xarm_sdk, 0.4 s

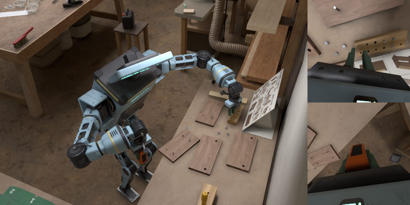R 403 -270 1017, 0 0 -100, -26 -96 0, 42. L 562 433 871, 1 0 -100, 26 97 0, 22. Base. Camera 1139 -950 2312, -50 54 -68, 77 64 -5
right.set_servo_cartesian([403.2, -270.3, 1017.1, 179.8, -0.1, -15.3])
right.set_gripper_position(323)
left.set_servo_cartesian([561.9, 432.6, 871.2, 179.9, 0.3, 165.2])
left.set_gripper_position(170)
base.move(0.0, 0.0, 0.0)

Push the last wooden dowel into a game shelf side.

right.set_servo_cartesian([403.0, -270.1, 1018.0, 179.8, -0.1, -15.3])
right.set_gripper_position(246)
left.set_servo_cartesian([562.4, 434.1, 840.3, 179.9, 0.4, 165.2])
base.move(0.0, 0.1, 0.0)
